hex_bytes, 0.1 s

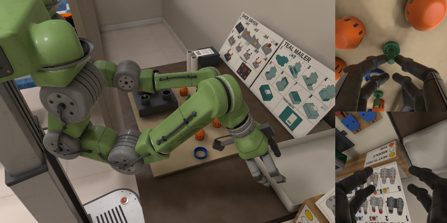R 226 525 391, 56 82 -11, 18 0 98, 60, tips 18 -38 147, 18 38 147, -18 38 147, -18 -38 147. L 95 779 884, -11 97 24, -91 0 -41, 11, tips 19 13 147, 18 -14 147, -18 -10 147, -18 10 147. Base. Camera 839, -4 65 76, 100 6 0

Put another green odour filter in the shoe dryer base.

80080080080080080085D800800800800800800800800800800800800800800800800800800EC08008008008008008008008128018007EE801800800800
